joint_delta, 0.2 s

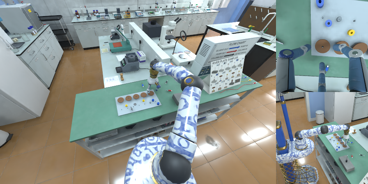R joints 34 64 59 71 -54 73 -51, 637 -45 74, 0 -1 -100, 25 97 0, 68, tips 0 -42 146, 36 21 146, -36 21 147. Torso joints 508. Base. Camera 19 143 732, 67 -7 -74, -10 -99 0

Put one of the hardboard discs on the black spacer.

R502500498506497492504499t500500500i500500500m500499500 B500500500
